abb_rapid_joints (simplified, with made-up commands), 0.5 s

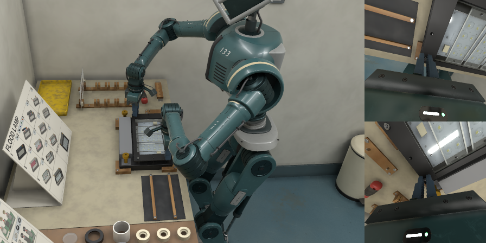R joints 65 47 -91 104 68 -76 -101, 417 -201 65, 1 0 -100, 32 95 0, 8. L joints 56 34 -92 121 -125 87 90, 301 90 64, 1 0 -100, 3 -100 0, 8. Torso joints 453. Base. Camera 461 1297 1124, -14 -80 -59, -99 12 7
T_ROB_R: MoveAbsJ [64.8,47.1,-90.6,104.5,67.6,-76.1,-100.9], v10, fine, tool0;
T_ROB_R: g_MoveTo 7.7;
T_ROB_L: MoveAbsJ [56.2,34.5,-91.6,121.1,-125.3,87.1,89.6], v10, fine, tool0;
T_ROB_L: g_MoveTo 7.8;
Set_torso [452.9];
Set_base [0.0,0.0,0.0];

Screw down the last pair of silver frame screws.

T_ROB_R: MoveAbsJ [59.7,47.0,-84.0,104.2,65.5,-79.3,-38.0], v60, fine, tool0;
T_ROB_R: g_MoveTo 0.0;
T_ROB_L: MoveAbsJ [67.0,33.4,-103.3,121.4,-120.9,79.4,25.3], v100, fine, tool0;
T_ROB_L: g_MoveTo 0.0;
Set_base [-0.1,0.1,0.0];
